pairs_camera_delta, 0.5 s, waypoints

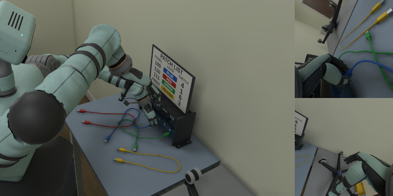R -25 5 839, -8 79 61, 100 9 1, 81, tips 13 -10 103, 18 89 104, 3 90 105. L 25 128 1457, 20 67 72, -53 -54 65, 10, tips 13 -27 105, 20 -49 106, 6 -50 105. Base. Camera 1824, 8 -79 -61

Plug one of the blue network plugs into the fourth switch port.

R: position x=+1 y=+0 z=+0 rotation rx=-0.1 ry=+0.1 rz=-0.1 | L: position x=+7 y=-1 z=+3 rotation rx=-0.7 ry=-0.9 rz=+0.4 grip=-10 thumb thumb_x=+2 thumb_y=-14 thumb_z=-4 index index_x=-2 index_y=+8 index_z=-2 middle middle_x=-1 middle_y=+6 middle_z=-3 | base forward=+0 left=+0 turn_left=+0.0
